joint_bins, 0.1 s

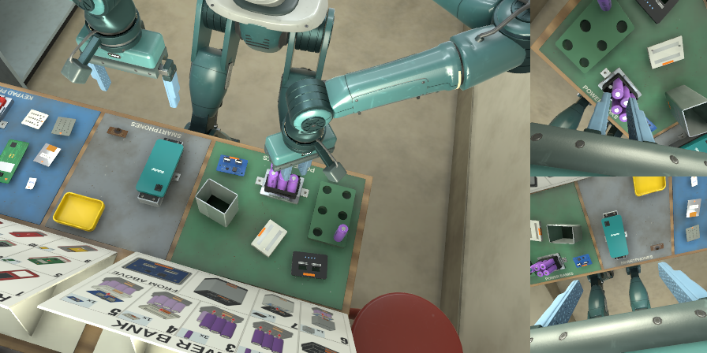R joints 97 31 -78 107 -79 103 -103, 406 -94 252, 0 0 -100, 0 -100 0, 110. L joints 106 45 -117 116 -86 71 -76, 404 180 106, 0 0 -100, 59 -80 1, 24. Torso joints 358. Base. Camera 774 196 815, -44 -8 -90, -26 97 4

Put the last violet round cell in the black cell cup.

128 128 128 128 128 128 128 255 128 131 128 124 129 131 108 63 128 128 128 128
